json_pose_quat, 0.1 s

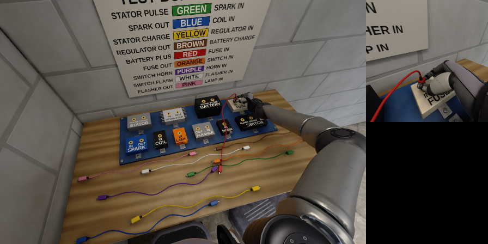R 626 -435 64, 64 45 -62, 62 -79 6, 2, tips 14 29 104, 13 49 106, 5 38 53, -8 37 47. Base. Head -14 52. Camera 122 -20 613, 60 -15 -78, -25 -97 0
{"arm": {"position": [0.626, -0.435, 0.064], "rotation": [0.116, -0.847, -0.306, -0.420], "gripper": 0.002, "thumb": [0.014, 0.029, 0.104], "index": [0.013, 0.049, 0.106], "middle": [0.005, 0.038, 0.053], "ring": [-0.008, 0.037, 0.047]}, "base": [0.000, 0.000, 0.000], "head": [-0.248, 0.899]}

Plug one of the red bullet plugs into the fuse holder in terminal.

{"arm": {"position": [0.624, -0.437, 0.058], "rotation": [0.110, -0.852, -0.296, -0.417], "gripper": 0.000, "thumb": [0.016, 0.052, 0.095], "index": [0.018, 0.025, 0.095]}}
